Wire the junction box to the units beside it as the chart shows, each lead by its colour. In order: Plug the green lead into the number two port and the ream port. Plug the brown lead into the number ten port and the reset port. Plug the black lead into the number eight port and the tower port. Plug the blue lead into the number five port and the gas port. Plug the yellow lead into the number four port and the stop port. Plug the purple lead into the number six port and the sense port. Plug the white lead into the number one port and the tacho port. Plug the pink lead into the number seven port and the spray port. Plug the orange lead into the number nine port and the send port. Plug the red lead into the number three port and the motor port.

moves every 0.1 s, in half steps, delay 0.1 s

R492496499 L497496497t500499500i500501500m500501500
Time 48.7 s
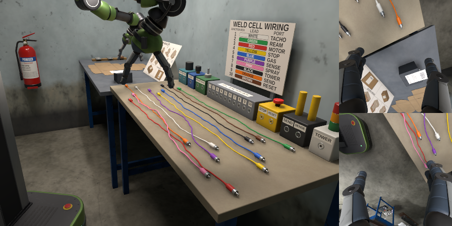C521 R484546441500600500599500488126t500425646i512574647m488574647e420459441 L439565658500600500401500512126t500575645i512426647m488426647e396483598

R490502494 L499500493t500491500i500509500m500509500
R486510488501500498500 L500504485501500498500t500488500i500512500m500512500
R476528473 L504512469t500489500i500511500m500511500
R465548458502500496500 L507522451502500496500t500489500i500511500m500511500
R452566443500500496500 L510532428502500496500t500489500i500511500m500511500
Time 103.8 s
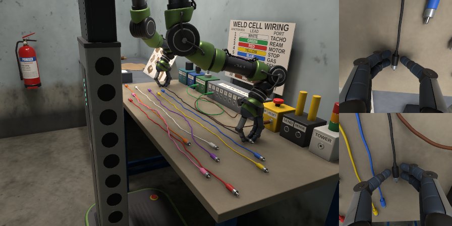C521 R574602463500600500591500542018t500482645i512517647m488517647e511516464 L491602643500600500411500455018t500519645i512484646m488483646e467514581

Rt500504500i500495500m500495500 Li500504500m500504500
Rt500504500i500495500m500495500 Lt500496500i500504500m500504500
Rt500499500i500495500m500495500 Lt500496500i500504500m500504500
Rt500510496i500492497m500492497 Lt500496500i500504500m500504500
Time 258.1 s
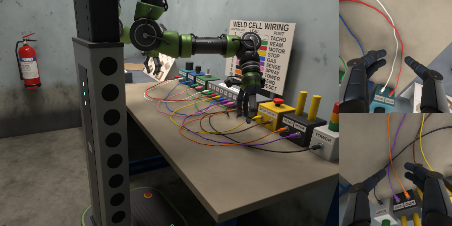C521 R568578457500600500494500600039t500471646i512527647m488527647e481513470 L475578625500600500425500567039t500529645i512472646m488472647e432514548

done
